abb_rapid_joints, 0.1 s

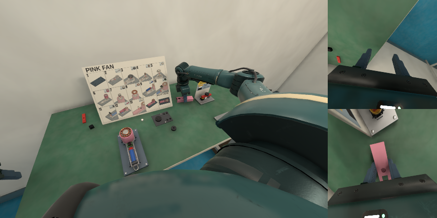R joints 65 60 -73 71 -109 88 127, 486 -492 23, -9 -17 -98, -89 45 0, 32. L joints 78 71 -84 123 -114 79 -119, 437 302 112, 33 6 -94, -12 99 2, 60. Torso joints 392. Base. Camera 96 -47 502, 58 -41 -71, -58 -82 0
T_ROB_R: MoveAbsJ [64.9,59.8,-73.3,70.5,-108.6,87.6,127.4], vmax, fine, tool0;
T_ROB_R: g_MoveTo 32.4;
T_ROB_L: MoveAbsJ [77.9,70.7,-84.1,123.0,-113.8,78.8,-119.0], vmax, fine, tool0;
T_ROB_L: g_MoveTo 59.9;
Set_torso [391.5];
Set_base [0.0,0.0,0.0];

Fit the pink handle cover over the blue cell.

T_ROB_R: MoveAbsJ [66.5,64.0,-72.7,77.7,-108.9,89.0,121.8], vmax, fine, tool0;
T_ROB_R: g_MoveTo 0.0;
T_ROB_L: MoveAbsJ [77.9,70.6,-84.1,123.0,-113.8,78.8,-119.0], vmax, fine, tool0;
Set_base [-0.1,0.2,0.0];
